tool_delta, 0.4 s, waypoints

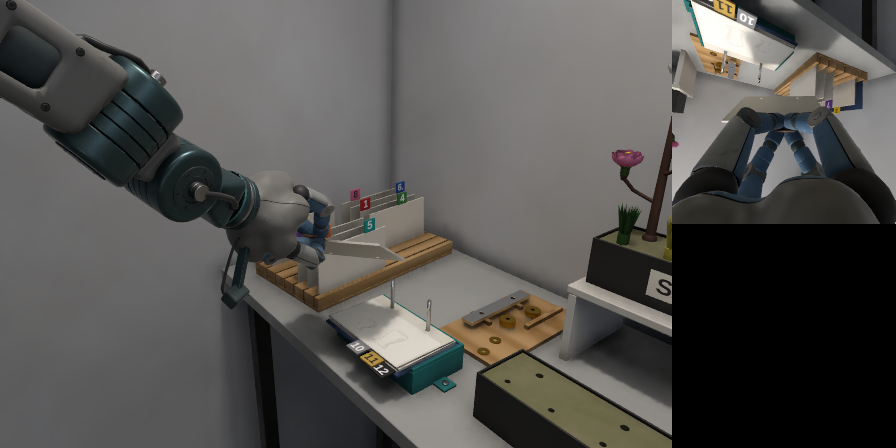R -40 269 640, 44 55 71, -49 -52 70, 3, tips 0 -10 157, 11 0 156, 0 11 157, -11 0 157. Base. Camera 471, -1 37 93, 100 2 0

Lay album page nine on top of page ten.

R491458530512457529497t500522485i470497479m498469477r533497475 B500500500
